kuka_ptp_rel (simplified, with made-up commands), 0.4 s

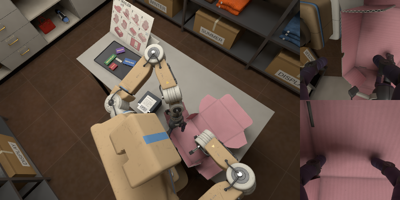R joints 102 -4 -115 100 -65 -3 101, 351 -54 18, 14 0 -99, -4 100 0, 75, tips 0 -49 146, 0 43 145. L joints 112 23 -103 131 -51 13 32, 240 63 134, -15 -36 -92, 97 13 -21, 76, tips 0 47 146, 0 -46 147. Torso joints 457. Base. Camera 85 -104 1125, 11 40 -91, 88 -46 -9

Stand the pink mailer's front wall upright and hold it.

R: PTP_REL {A1 -0.09, A2 -0.05, A3 -0.06, A4 -0.06, A5 0.03, A6 -0.06, A7 -0.02}
R: GRIP(74.1)
L: PTP_REL {A1 -10.81, A2 -8.78, A3 -5.55, A4 -8.45, A5 1.88, A6 -9.13, A7 -9.01}
L: GRIP(75.7)
